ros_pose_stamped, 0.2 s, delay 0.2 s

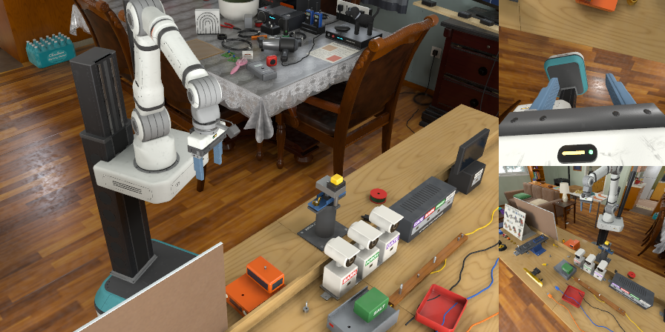R 438 -250 341, -1 0 -100, -8 -100 0, 74. Base. Camera 1039 -1200 1127, -37 73 -57, 90 44 -1
pose: {position: {x: 0.4377, y: -0.2496, z: 0.3415}, orientation: {x: -0.999, y: 0.040, z: 0.005, w: 0.000}}
gripper: {position: 0.0740}
base: {forward: 0.0000, left: 0.0000, turn_left: 0.000}

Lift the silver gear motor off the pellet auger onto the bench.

pose: {position: {x: 0.5133, y: -0.1820, z: 0.3225}, orientation: {x: -0.996, y: 0.085, z: 0.003, w: 0.001}}
